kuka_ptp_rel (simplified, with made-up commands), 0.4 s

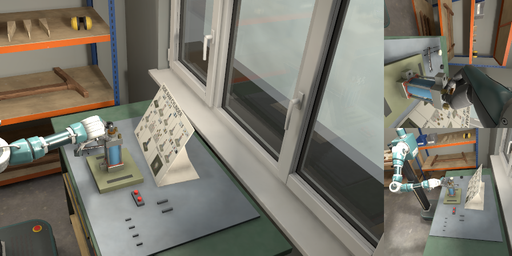R joints -1 55 -8 102 102 -62 -125, 468 -236 1000, 63 25 -73, -37 93 0, 1, tips 14 35 124, 16 56 125, 6 45 63, -10 43 56, -22 42 51. Torso joints 867. Base. Camera 209 -1514 1920, 37 74 -56, 91 -41 6

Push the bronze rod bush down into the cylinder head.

PTP_REL {A1 -1.51, A2 0.19, A3 1.01, A4 0.88, A5 -0.03, A6 1.36, A7 0.90}
GRIP(0.0)
SET_thumb({thumb_x -3.3, thumb_y 0.0, thumb_z 0.8})
SET_index({index_x -0.2, index_y -1.3, index_z -1.1})
SET_base({forward 0.4, left 0.0, turn_left 0.07})
